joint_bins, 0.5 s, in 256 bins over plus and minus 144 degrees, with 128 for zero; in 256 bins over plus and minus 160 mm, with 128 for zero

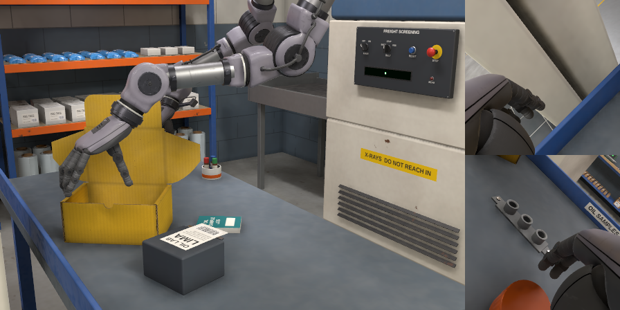R joints -12 38 71 80 -39 -64, 329 -501 69, 0 0 -100, 90 44 0, 86, tips 15 -3 125, 25 97 125, 5 97 125, -11 40 66, -27 38 59. L joints 20 -12 65 -15 -49 6, 600 168 179, 0 0 -100, -100 0 0, 96, tips 15 12 123, 26 -105 124, 5 -106 125, -16 -106 122, -40 -102 103. Torso joints 704. Base. Camera 700 1215 505, -33 -91 -26, -94 34 -1

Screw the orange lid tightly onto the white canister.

132 126 121 129 127 122 190 128 133 128 127 121 128 128 121 128 128 128 128 128 128 128 128 128 128 128 128 128 255 128 128 128 128 128 128 128 128 128 128 128 128 128 128 128 128 128 128 128
